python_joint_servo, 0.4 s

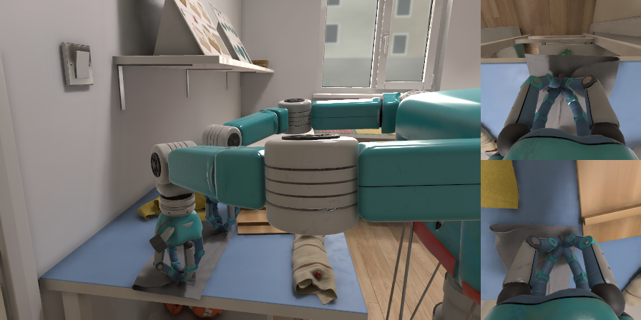R joints 89 31 -77 73 89 -84 -72, 543 -86 17, 0 1 -100, -67 74 0, 3, tips 0 -9 120, 9 0 120, 0 8 120, -3 0 117. L joints 90 30 -80 61 -88 83 91, 583 117 16, 0 1 -100, 74 67 0, 6, tips 0 9 119, 9 0 120, 0 -10 120, -8 0 119. Torso joints 297. Base. Camera 405 646 371, 12 -96 -24, -99 -13 0
right.servo_j([1.546, 0.537, -1.339, 1.277, 1.547, -1.463, -1.257])
right.gripper.move(0.003)
right.move_thumb(0.000, -0.009, 0.120)
right.move_index(0.009, 0.000, 0.120)
right.move_middle(0.000, 0.008, 0.120)
right.move_ring(-0.003, 0.000, 0.117)
left.servo_j([1.577, 0.521, -1.396, 1.068, -1.532, 1.441, 1.595])
left.gripper.move(0.006)
left.move_thumb(0.000, 0.009, 0.119)
left.move_index(0.009, 0.000, 0.120)
left.move_middle(0.000, -0.010, 0.120)
left.move_ring(-0.008, 0.000, 0.119)
torso.move(0.297)
base.move(0.000, 0.000, 0.000)

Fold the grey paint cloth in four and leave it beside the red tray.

right.servo_j([1.545, 0.536, -1.340, 1.276, 1.547, -1.463, -1.258])
right.gripper.move(0.031)
right.move_thumb(0.000, -0.023, 0.124)
right.move_index(0.025, 0.000, 0.124)
right.move_middle(0.000, 0.025, 0.124)
right.move_ring(-0.023, 0.000, 0.124)
left.servo_j([1.574, 0.535, -1.396, 1.089, -1.531, 1.442, 1.601])
left.gripper.move(0.032)
left.move_thumb(0.000, 0.024, 0.124)
left.move_index(0.025, 0.000, 0.123)
left.move_middle(0.000, -0.024, 0.124)
left.move_ring(-0.025, 0.000, 0.123)
